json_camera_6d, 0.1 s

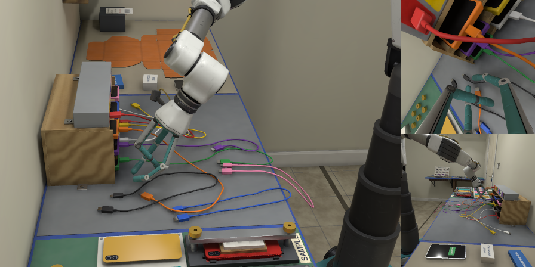R -160 91 1200, -60 75 28, 76 43 48, 46, tips 0 53 155, 15 9 200, -15 9 199. Base. Camera 1596, 5 -86 -50
{"arm": {"position": [-0.160, 0.091, 1.200], "rotation": [-0.241, -0.502, 0.831, 0.763, 0.430, 0.482], "gripper": 0.046, "thumb": [0.000, 0.053, 0.155], "index": [0.015, 0.009, 0.200], "middle": [-0.015, 0.009, 0.199]}, "base": [0.000, 0.000, 0.000]}

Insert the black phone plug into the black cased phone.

{"arm": {"position": [-0.165, 0.096, 1.199], "rotation": [-0.241, -0.502, 0.831, 0.764, 0.430, 0.481], "gripper": 0.046, "thumb": [0.000, 0.053, 0.154], "index": [0.015, 0.009, 0.200], "middle": [-0.015, 0.009, 0.199]}, "base": [0.000, 0.000, 0.000]}
